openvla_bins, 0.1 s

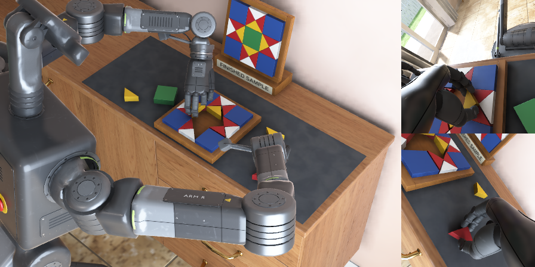R 159 96 1671, 0 70 72, 23 -70 68, 20, tips 15 28 125, 24 63 126, 6 63 126, -10 40 66, -22 39 59. L -19 -74 1807, 0 70 71, 10 -71 70, 25, tips 15 -27 124, 24 -65 125, 6 -67 125, -10 -42 57, -22 -41 52. Camera 1292, 0 -69 -72

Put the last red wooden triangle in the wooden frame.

128 127 128 128 128 128 11 129 130 127 127 127 128 128 127 128 128 128 127 129 128 126 128 128 128 128 128 128 26 129 130 128 128 128 128 128 127 128 128 128 128 128 128 128
